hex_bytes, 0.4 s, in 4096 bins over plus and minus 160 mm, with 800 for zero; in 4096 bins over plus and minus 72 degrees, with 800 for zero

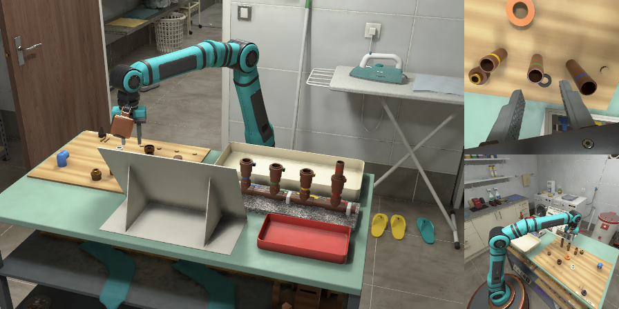R -335 795 1645, 1 100 -1, 99 -1 10, 43. Base. Camera 1811, 1 46 89, 100 -2 0

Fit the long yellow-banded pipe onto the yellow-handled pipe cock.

92956995B8008008009C3800800800
